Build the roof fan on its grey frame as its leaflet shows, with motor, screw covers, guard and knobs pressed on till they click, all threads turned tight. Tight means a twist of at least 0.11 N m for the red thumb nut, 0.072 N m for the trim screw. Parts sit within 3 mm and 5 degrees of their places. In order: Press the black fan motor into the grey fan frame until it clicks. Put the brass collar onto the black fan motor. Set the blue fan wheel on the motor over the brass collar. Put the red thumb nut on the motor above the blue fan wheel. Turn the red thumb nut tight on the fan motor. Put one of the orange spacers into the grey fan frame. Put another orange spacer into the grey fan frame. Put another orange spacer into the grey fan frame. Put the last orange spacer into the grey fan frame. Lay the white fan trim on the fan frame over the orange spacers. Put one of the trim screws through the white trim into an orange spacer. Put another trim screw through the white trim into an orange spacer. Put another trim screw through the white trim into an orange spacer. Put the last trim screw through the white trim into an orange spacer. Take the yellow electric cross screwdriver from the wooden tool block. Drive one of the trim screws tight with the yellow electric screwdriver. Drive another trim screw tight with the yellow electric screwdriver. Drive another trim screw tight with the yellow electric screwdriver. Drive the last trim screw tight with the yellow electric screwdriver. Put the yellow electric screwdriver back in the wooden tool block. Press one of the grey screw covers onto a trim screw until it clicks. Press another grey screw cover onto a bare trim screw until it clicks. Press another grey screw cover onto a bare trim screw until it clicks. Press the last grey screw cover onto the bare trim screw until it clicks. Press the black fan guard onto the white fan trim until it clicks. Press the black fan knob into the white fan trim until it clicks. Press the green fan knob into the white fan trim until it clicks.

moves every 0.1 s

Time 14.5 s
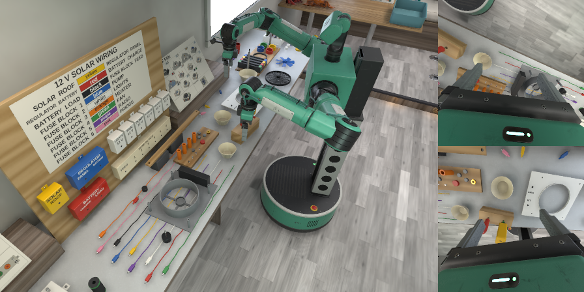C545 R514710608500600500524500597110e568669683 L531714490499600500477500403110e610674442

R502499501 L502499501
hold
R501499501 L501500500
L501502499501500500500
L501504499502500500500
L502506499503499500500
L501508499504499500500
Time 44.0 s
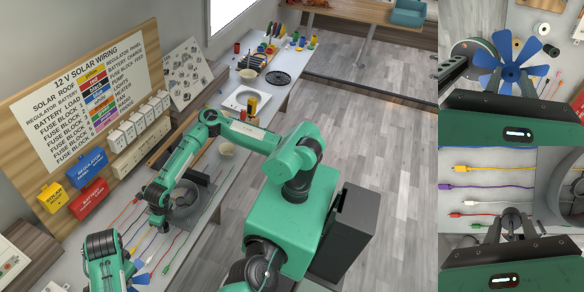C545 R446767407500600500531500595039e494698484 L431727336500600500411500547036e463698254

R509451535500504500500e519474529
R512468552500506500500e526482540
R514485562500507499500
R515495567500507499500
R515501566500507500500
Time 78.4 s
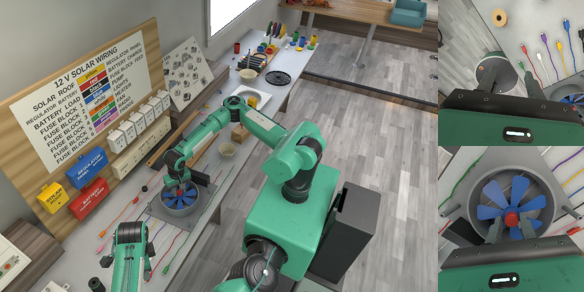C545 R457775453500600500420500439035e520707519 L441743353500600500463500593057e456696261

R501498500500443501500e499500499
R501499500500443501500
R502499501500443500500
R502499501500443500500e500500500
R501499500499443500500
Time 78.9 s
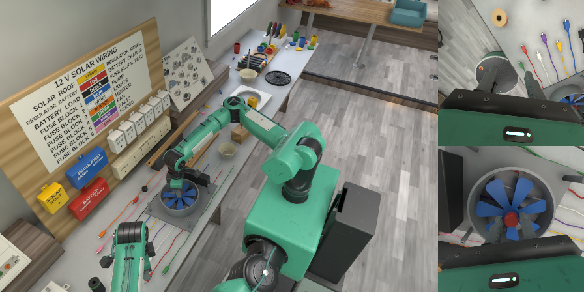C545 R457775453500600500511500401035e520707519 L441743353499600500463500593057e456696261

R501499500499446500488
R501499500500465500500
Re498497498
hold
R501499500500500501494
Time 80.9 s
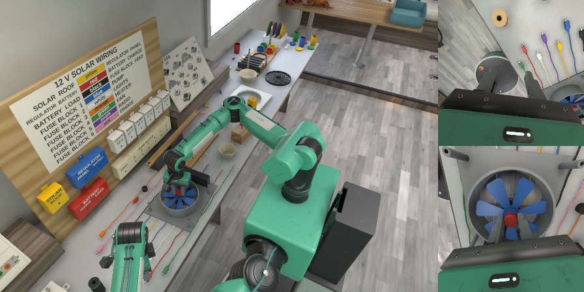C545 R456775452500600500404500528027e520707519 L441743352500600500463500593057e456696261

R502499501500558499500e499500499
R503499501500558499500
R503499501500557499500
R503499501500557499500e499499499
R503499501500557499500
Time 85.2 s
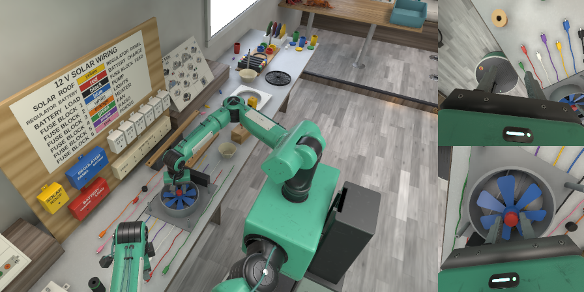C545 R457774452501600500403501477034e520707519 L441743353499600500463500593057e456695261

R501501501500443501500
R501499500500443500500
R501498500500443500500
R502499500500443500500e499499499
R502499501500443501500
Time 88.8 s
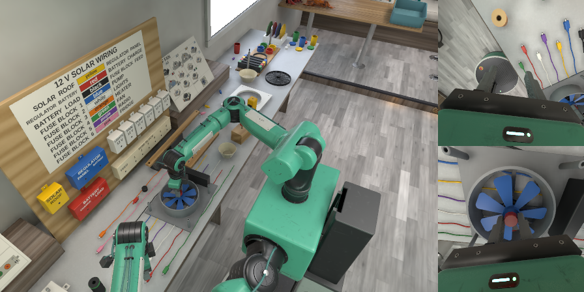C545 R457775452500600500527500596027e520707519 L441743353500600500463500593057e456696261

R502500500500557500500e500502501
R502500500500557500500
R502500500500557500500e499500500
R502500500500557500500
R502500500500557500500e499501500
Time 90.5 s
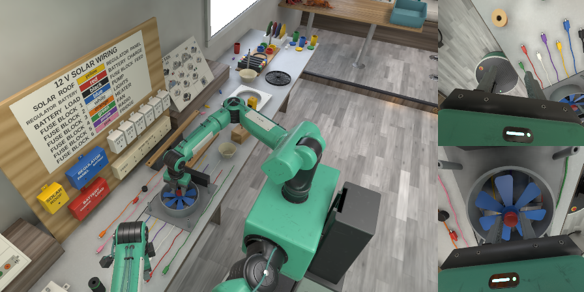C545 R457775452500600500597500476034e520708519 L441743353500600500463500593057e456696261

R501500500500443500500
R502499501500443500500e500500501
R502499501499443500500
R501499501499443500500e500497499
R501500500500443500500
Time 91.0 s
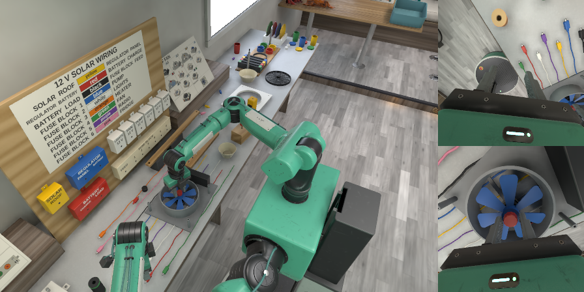C545 R457775453500600500571500571034e520708519 L441743353499600500463500593057e456696261

R501499500500443501500
R501499500500442500500
R501499501500442500500e499499499
R501499500500443500500
R502499500500443500500
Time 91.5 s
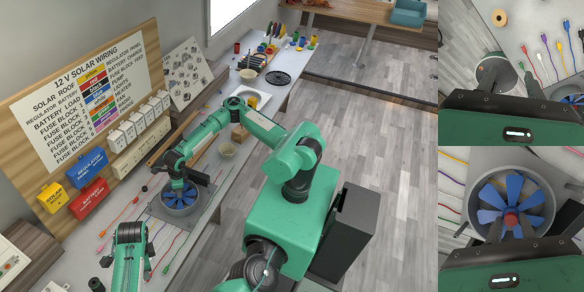C545 R457775452500600500475500597034e520707519 L441743353499600500463500593057e456696261

R502499500500443500500e499499499
R501499501500443500500
R501499501500443500500
R501499500500443500500e499500499
R501499500499443500500
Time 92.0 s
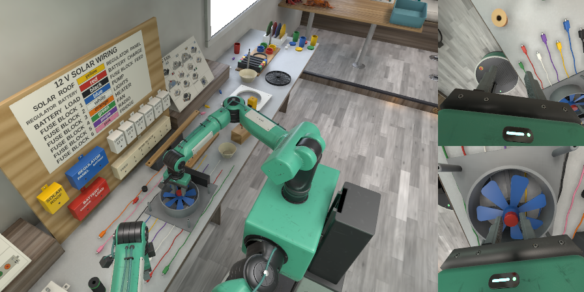C545 R457775452500600500404500528034e520707519 L441743353499600500463500593057e456696261

R501499500499443500500e499499499
R502499501500443501500
R502499501500442501500
R502500500500442500500e499501499
R501500500500443500500
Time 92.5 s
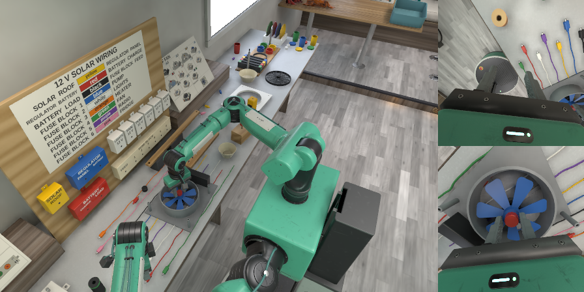C545 R457775452500600500427500431034e520707519 L441743353499600500463500593057e456696261

R501499500500443500500e498498498
R501499501499443500500
R501499501499443500500e500498500
R501499501500443500500
R501499500500443501500
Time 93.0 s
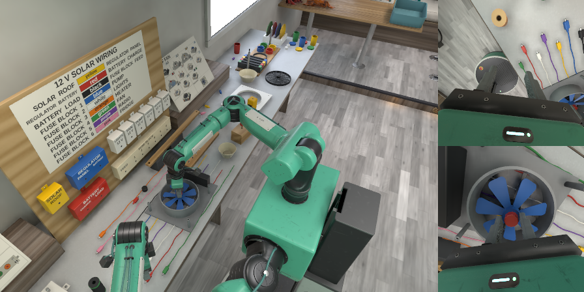C545 R457775453500600500522500402034e520706519 L441743353499600500463500593057e456696261

R502500499499446500488
R502499500500465500500
R501499501
Re499498499
hold
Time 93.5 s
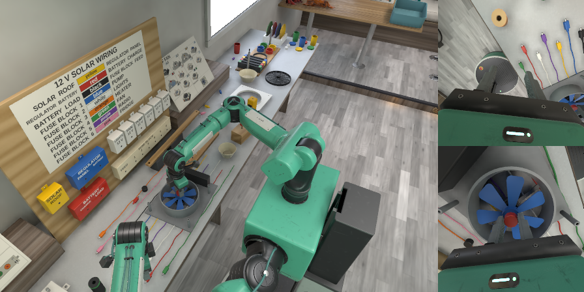C545 R457775452500600500559500419027e520707519 L441743353499600500463500593057e456696261

R501499500500500500494
hold
hold
R501499500500523501500
R501499500500546501500e500500500
R501499500500557500500
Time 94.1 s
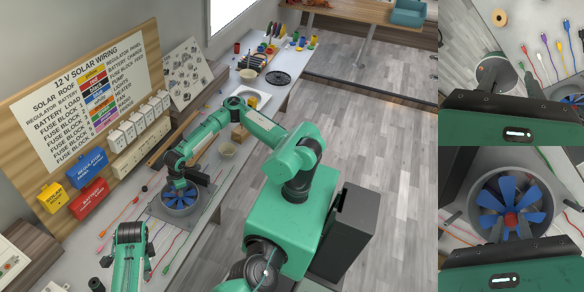C545 R457775452500600500540500409027e520707519 L441743353500600500463500593057e456696261

R501499500500557500500
R501499501500557500500e499501499
R501499501501557500500
R501499501501558500500e498498498
R501499501501558500500
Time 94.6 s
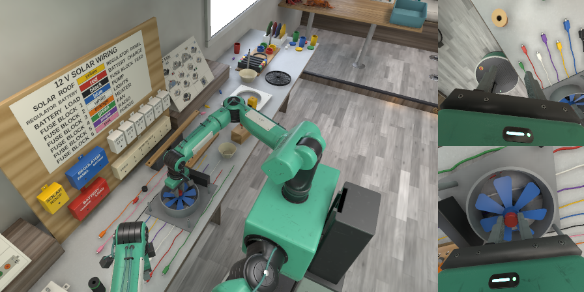C545 R457775452500600500434500425027e520707519 L441743352500600500463500593057e456696261

R501499501501557500500
R501499501500557500500e498500498
R501499501500557500500
R502499501501557500500
R502499501500557499500e499500499
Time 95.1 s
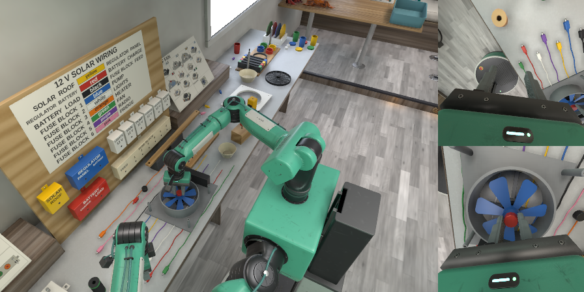C545 R457775452499600500402499518027e520707519 L441743352500600500463500593057e456696261

R502499501500558499500
R502499501500558500500
R502499501500557499500e498501498
R502499501500557499500
R502499501500557500500
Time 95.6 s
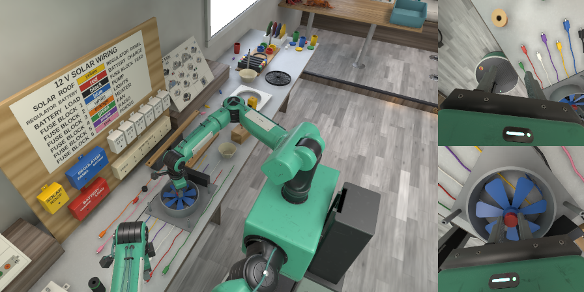C545 R456775452500600500466500594027e520707519 L441743353499600500463500593057e456696261

R503499501500557500500e500500500
R503499501500557500500
R503499501500558499500
R502499500500558499500e499503500
R502499500500557500500
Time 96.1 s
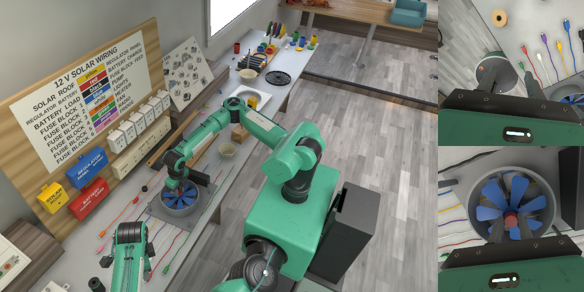C545 R456775453500600500564500577027e520708519 L441743353500600500463500593057e456696261

R502499500500557500500e499500500
R502499500500557500500
R502499500500557500500e499500500
R502499500500557500500
R502499500500554500510
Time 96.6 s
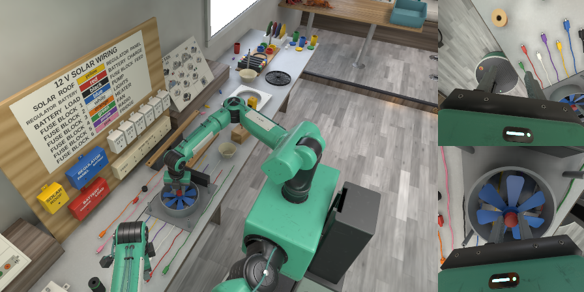C545 R457775453500600500599500485027e520708519 L441743353500600500463500593057e456696261

R502499500500535500507e498500499
hold
hold
hold
hold
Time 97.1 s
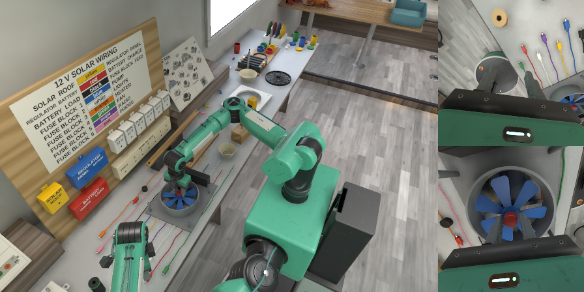C545 R457775452500600500590500456034e520708519 L441743353500600500463500593057e456696261

R501499501500476500500
R501499500500453500500
R501499500500442500500e499500500
R501499500500441500500
R501499500500441500500e499499500
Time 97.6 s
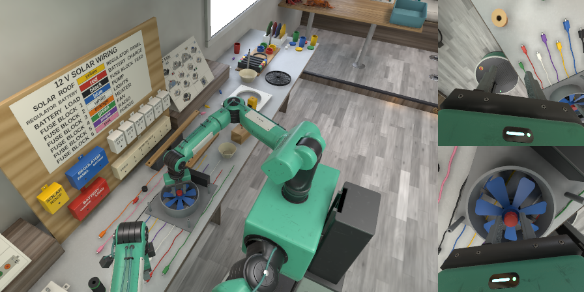C545 R457775452500600500592500539034e520708519 L441743353499600500463500593057e456696261

R502500500500441500500
R502499501500441500500e499498498
R501499501500442500500
R501499501500442500500
R501499500500441500500e499500499
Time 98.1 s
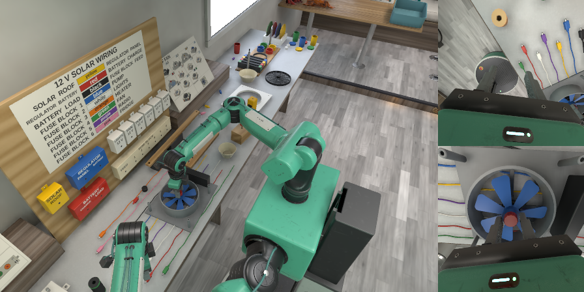C545 R457775453500600500511500599034e520708519 L441743353500600500463500593057e456696261

R501499500500441500500
R501499500500441500500
R501499501500441500500e499500499
R502499501500441500500
R502499500500441500500e499498499
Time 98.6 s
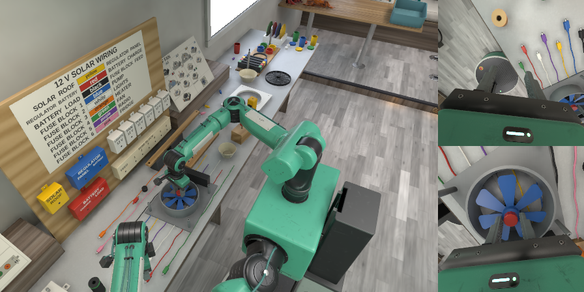C545 R457775452500600500418500558034e520707519 L441743353500600500463500593057e456696261

R501500500500441500500
R501499500500442500500
R501499501500442500500e499499499
R501499501500441500500 Le498503502
R501499500499441500500
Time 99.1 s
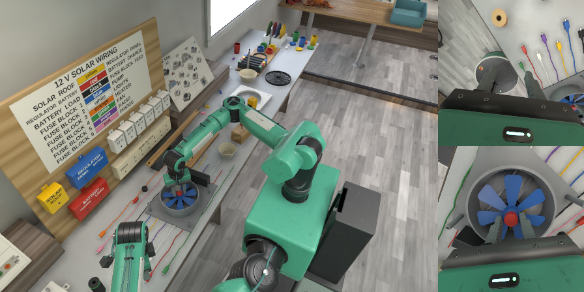C545 R457775453501600500410501457034e520707519 L441743353499600500463500593057e456696261

R502499500499441500500e500501500
R501499501500445501488
R501499501500465501500
R502500500500486500500
hold
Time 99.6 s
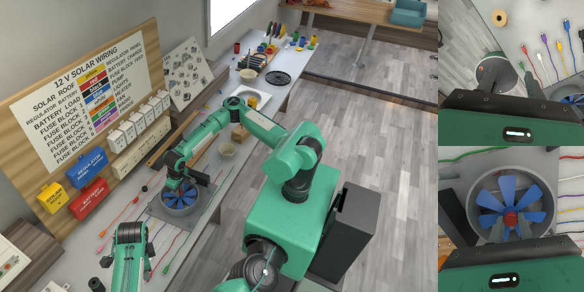C545 R457775452500600500454500411027e520707519 L441743353500600500463500593057e456696261

R502500500500500500494
hold
hold
R502500500500524500500e500499500
R502500500500547500500
R502500500500558500500
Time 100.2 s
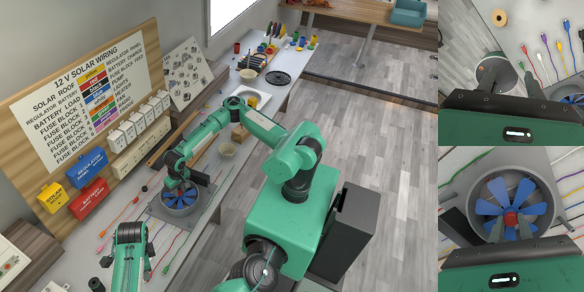C545 R457775452500600500421500438027e520707519 L441743353500600500463500593057e456696261

R502500500500559500500e499501499
R502500500500559500500
R502500500500559500500
R502500500500559500500e499502500
R501500500500559500500
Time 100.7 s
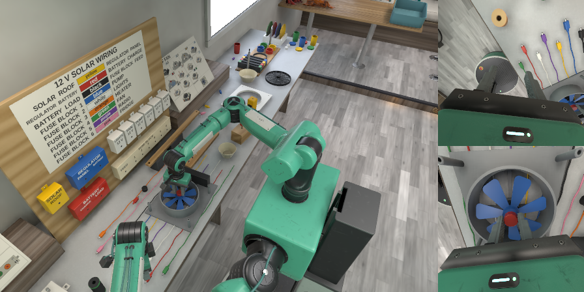C545 R457775452500600500408500539027e520708519 L441743353500600500463500593057e456696261

R501500500500559500500e498500499
R501500500500559500500
R501500500500559500500e499500500
R501500500501558500500
R501500500501558500500
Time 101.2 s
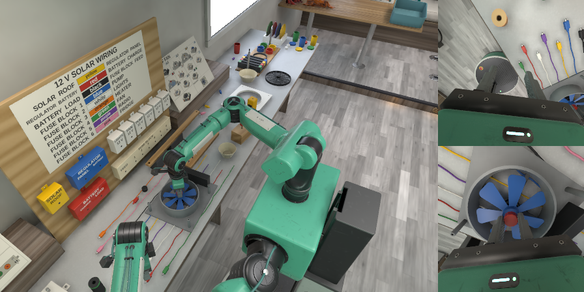C545 R457775452500600500489500599027e520707519 L441743353499600500463500593057e456696261

R501500501500559500500e499502500
R501500501500559500500
R501500501500559500500e499501500
R501500501500559500500
R501500501500559500500e498501499
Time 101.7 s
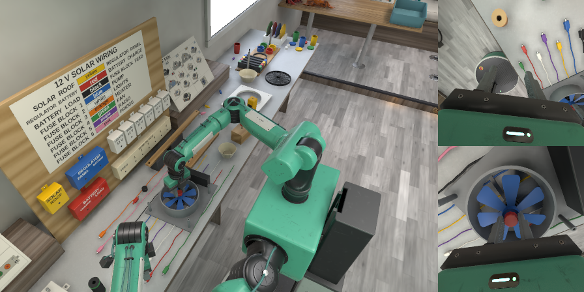C545 R457775452500600500581500559028e520708519 L441743353500600500463500593057e456696261

R501499501500560500500
R501499501501556500500
R502499500500536500504
R502499499500515500500e499498500
hold
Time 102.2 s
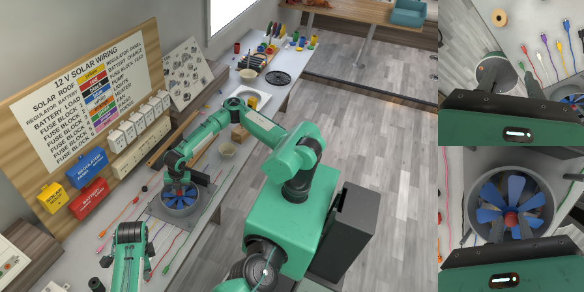C545 R457775452500600500600500499028e520708519 L441743353500600500463500593057e456697261

hold
hold
hold
R502499500500514500500
R502499500500527500500
R502499501500522500500
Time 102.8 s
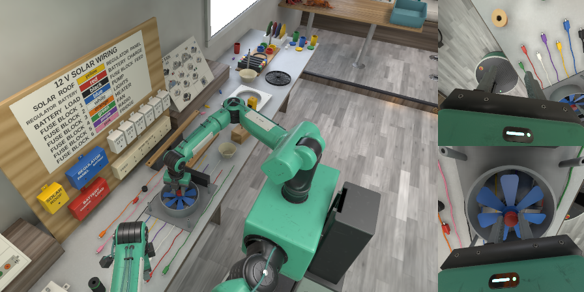C545 R457775452500600500597500476027e520708519 L441743353500600500463500593057e456697261

hold
hold
R502499501500501500504
hold
R502499501500501500510
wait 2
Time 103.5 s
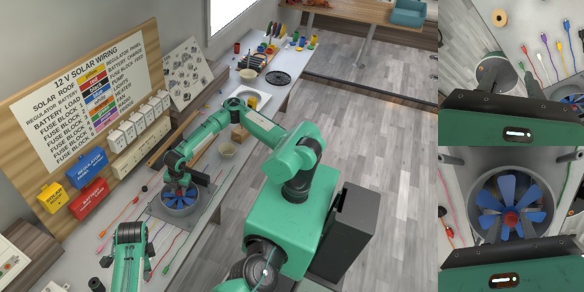C545 R457775452500600500596500473037e520709519 L441743353499600500463500593057e456696261

R501499500500500500500
R501497500
R501484500
R501470504
R498468521500502500500e511481508
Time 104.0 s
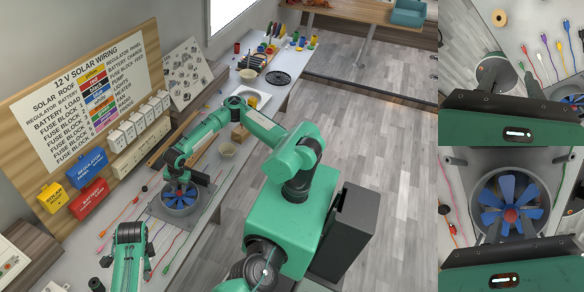C545 R457769453500600500596500473037e521706520 L441743353500600500463500593057e456697261

R496476541500504500500
R495484557500505500500
R495489564500506500500
R494493566500506500500
R493493565500506500497e521499513
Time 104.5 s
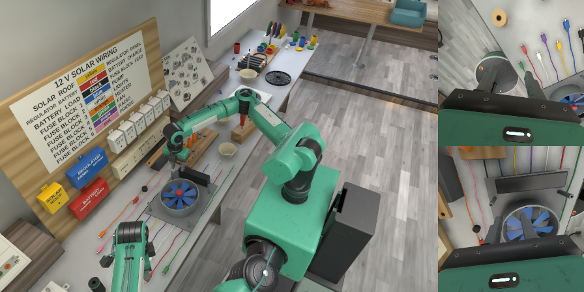C545 R454761481500600500593500464037e534702528 L441743353499600500463500593057e456697261

R494493565501506500497e517498510
R494493565501506500500e515498508
R495495563500506500500e512501506
R494496558500506501500e508500504
R496507540
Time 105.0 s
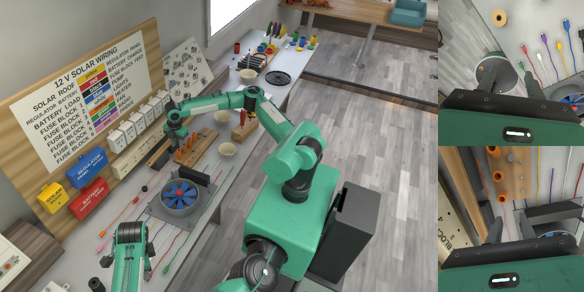C545 R451759514500600499589499454034e542702533 L441743353499600500463500593057e456696261

R499517520501502500500
R500515506
hold
hold
hold
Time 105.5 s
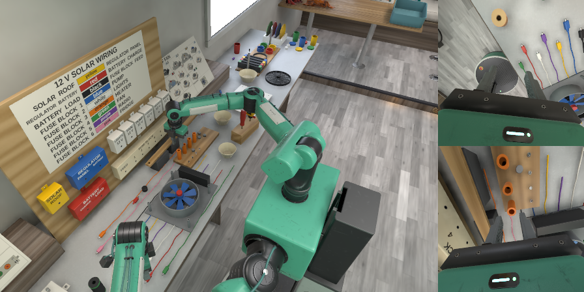C545 R450764519500600500588500453034e542704533 L441743353500600500463500593057e456696261

hold
hold
R501511499
R502523499
R502528499
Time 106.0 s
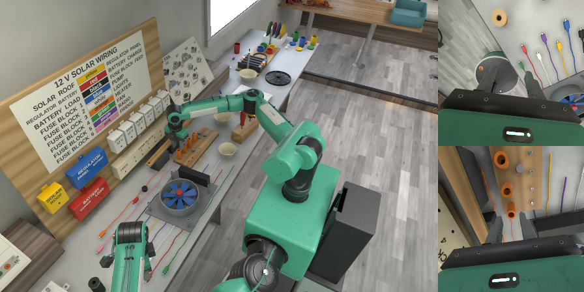C545 R450770519500600500588500453034e542706533 L441743353499600500463500593057e456696261

R502526500
R501522499500500501500
R501518499e498506499
R501510500
hold
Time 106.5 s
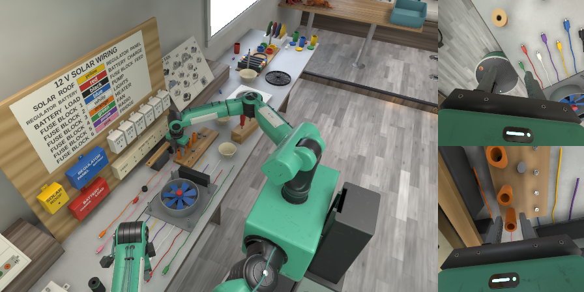C545 R450779519500600500588500453034e541711533 L441743353499600500463500593057e456697261

hold
R501499500500500500479
hold
R501499499
hold
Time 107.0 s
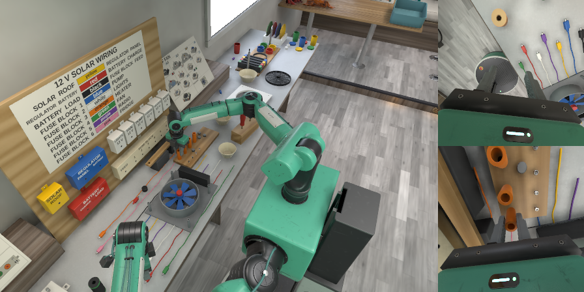C545 R450779519500600500588500453021e541710533 L441743353499600500463500593057e456697261

hold
R501499500500500500490
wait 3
R501488500
R501476500
R501469500
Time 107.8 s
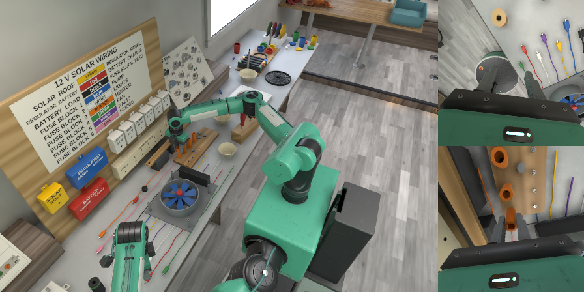C545 R450773519500600500588500453021e542709533 L441743353499600500463500593057e456697261

R502470500
R501471500
R501471500
R501471500e498485498
R501471499
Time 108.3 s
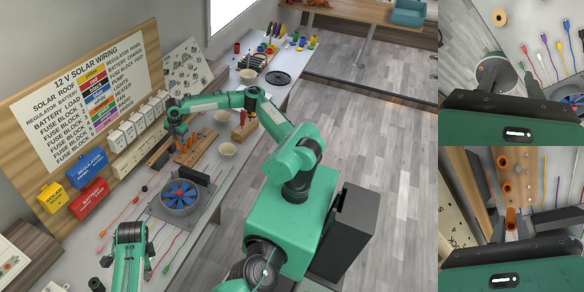C545 R450758519500600500588500453021e542702533 L441743353500600500463500593057e456697261

R500472496500499500500
R498476489500498500500
R492486472500494500500
R486495455500491500500
R482500443500489500500e469497482
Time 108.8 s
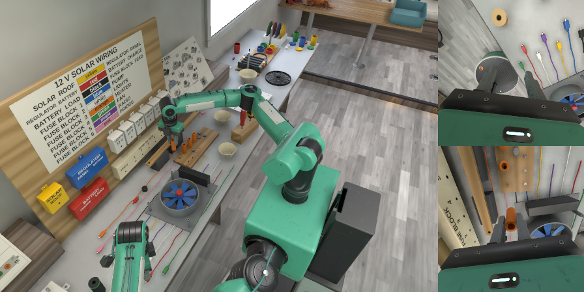C545 R447750508500600500591500460021e537698530 L441743353499600500463500593057e456697261

R481500439500489500500e467497479
R481500438500488500500e466497476
R482500439500488500500
R482500439500488501500
R481500439499488501500
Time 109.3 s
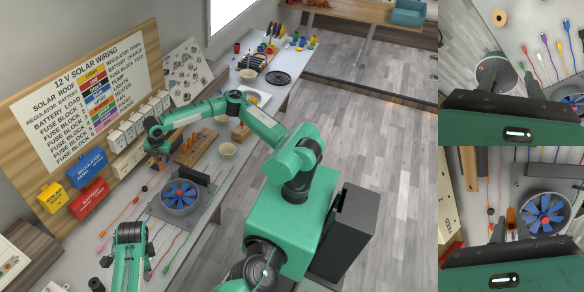C545 R435751473500600501598500482021e519697517 L441743353499600500463500593057e456697261

R481501439499488500500e464501464
R481501439500489500500e466498461
R482501440500489501500
R484504445500490501500
R490512464499493500500
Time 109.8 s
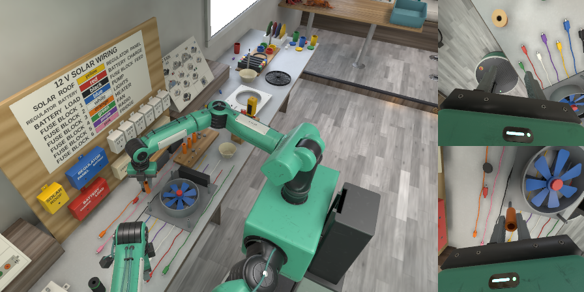C545 R424753442500600501600500501021e502697497 L441743352499600500463500593057e456697261

R496519483499496500500
R500514497
R502505501500500501500
hold
hold
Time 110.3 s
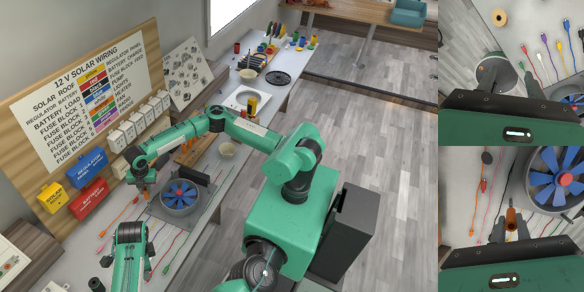C545 R424758440500600500600500503021e499701495 L441743353499600500463500593057e456697261

R501512500
R501524500
R501525500e498513498
R501517501e497507497
R501515500 Le499501501
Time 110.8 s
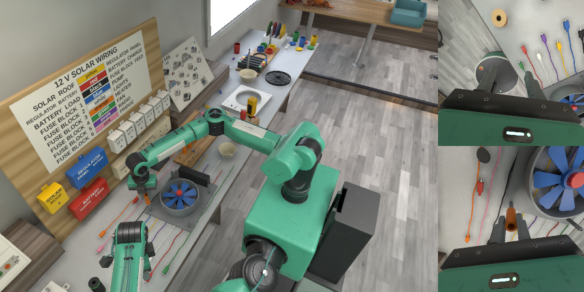C545 R423767440500600500600500503021e499705494 L441743353500600500463500593057e456696261

R502518500
R502524500e498514498
R501524500e497511496
R502525500e497513496
R502522500 Le499500501
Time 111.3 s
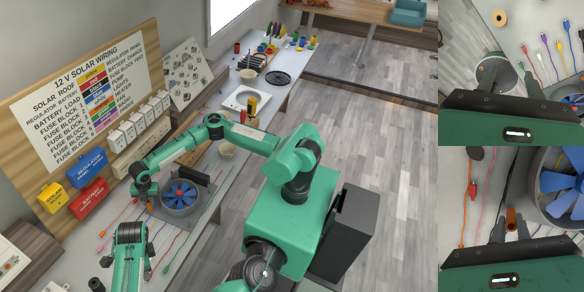C545 R424780440500600500600500503021e499711494 L441744353499600500463500593057e456698261

R501513500
R501503500
hold
hold
R501500500500500500509
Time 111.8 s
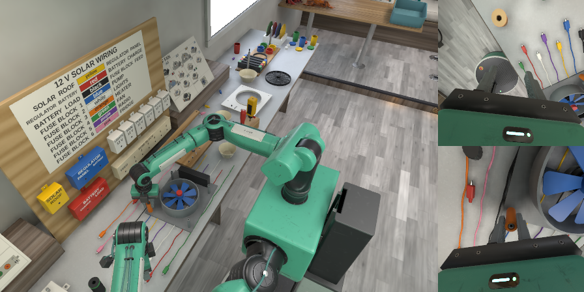C545 R423782440500600500600500503021e498712494 L441743353500600500463500593057e456697261

hold
R502500500500500500513
hold
R501496501
R501482501
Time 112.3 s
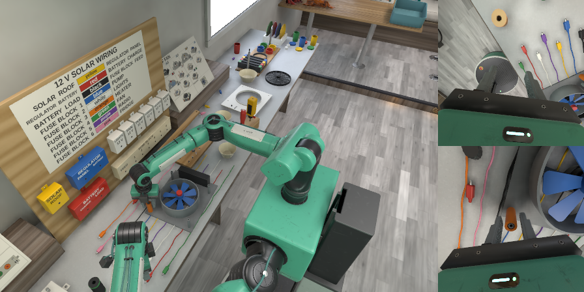C545 R424782440500600500600500503034e498712493 L441743353500600500463500593057e456697261

R502466502
R505459510500502500500
R509463522500504500500
R515474542500507500500
R521486558500509500500e531492540
